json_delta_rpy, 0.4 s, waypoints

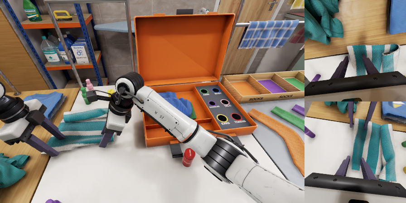R 461 145 821, -2 46 -89, 100 3 0, 42. L 450 309 818, 0 -21 -98, 100 2 0, 55. Base. Head -5 42. Camera 153 -7 1267, 74 -7 -67, -9 -100 0

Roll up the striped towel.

{"right": {"position": {"x": 2.2, "y": 1.8, "z": 0.0}, "rotation": {"roll": 0.0, "pitch": -0.1, "yaw": 0.0}, "grip": 0.28}, "left": {"position": {"x": 4.0, "y": -0.4, "z": -2.0}, "rotation": {"roll": 0.0, "pitch": -0.4, "yaw": 0.0}, "grip": 0.36}}
